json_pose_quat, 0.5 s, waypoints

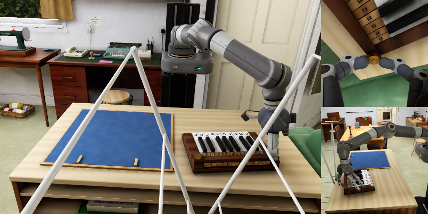R 786 313 65, 4 21 -98, -92 39 5, 18, tips 0 -23 158, 30 123 158, 0 19 159, -30 123 159. Base. Camera 1553 -66 570, -91 -3 -42, -4 100 3
{"arm": {"position": [0.786, 0.313, 0.065], "rotation": [0.073, -0.548, 0.830, 0.078], "gripper": 0.018, "thumb": [0.000, -0.023, 0.158], "index": [0.030, 0.123, 0.158], "middle": [0.000, 0.019, 0.159], "ring": [-0.030, 0.123, 0.159]}, "base": [0.000, 0.000, 0.000]}

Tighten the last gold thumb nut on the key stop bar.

{"arm": {"position": [0.786, 0.315, 0.064], "rotation": [0.097, -0.213, 0.971, 0.048], "gripper": 0.002, "thumb": [0.000, -0.018, 0.156], "index": [0.030, 0.112, 0.166], "middle": [0.000, 0.012, 0.157], "ring": [-0.030, 0.111, 0.167]}}
